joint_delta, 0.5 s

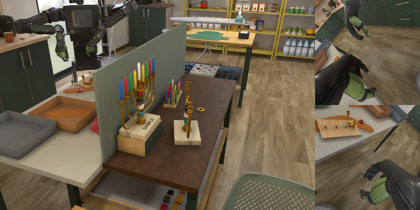R joints 75 55 -89 130 -131 80 -82, 406 -162 931, -13 21 -97, 95 -26 -18, 32, tips 15 24 124, 23 70 125, 7 70 125, -10 40 66, -21 39 59. L joints 110 34 -130 128 52 -28 52, 359 36 935, 0 0 -100, -45 89 0, 29, tips 15 -16 124, 15 -77 126, 6 -43 74, -10 -40 66, -21 -39 59. Torso joints 451. Base. Camera 2545 -81 1542, -86 26 -45, 29 96 0

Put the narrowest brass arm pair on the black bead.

R500499500502499502502501t500499500i500500500m500500500r500500500l500500499 L500502500502498499501501t500500500i500500500m500500499r500500500l500500500 B591421581
